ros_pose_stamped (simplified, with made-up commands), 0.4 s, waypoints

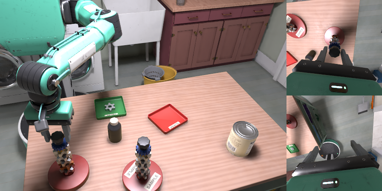R 636 -257 409, 0 0 -100, 0 -100 0, 110. L 776 176 196, 0 0 -100, -15 -99 0, 47. Base. Camera 1256 330 737, -75 14 -65, 17 98 2
right_pose: {position: {x: 0.6359, y: -0.2574, z: 0.4094}, orientation: {x: -1.000, y: 0.000, z: -0.001, w: 0.001}}
right_gripper: {position: 0.1100}
left_pose: {position: {x: 0.7756, y: 0.1757, z: 0.1958}, orientation: {x: -0.997, y: 0.073, z: -0.002, w: 0.000}}
left_gripper: {position: 0.0466}
base: {forward: 0.0000, left: 0.0000, turn_left: 0.000}

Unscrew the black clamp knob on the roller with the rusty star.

right_pose: {position: {x: 0.6362, y: -0.2578, z: 0.4090}, orientation: {x: -1.000, y: 0.000, z: -0.001, w: 0.001}}
left_pose: {position: {x: 0.7754, y: 0.1757, z: 0.1966}, orientation: {x: -0.985, y: -0.170, z: -0.002, w: -0.002}}
left_gripper: {position: 0.0013}
base: {forward: -0.0002, left: 0.0003, turn_left: 0.000}
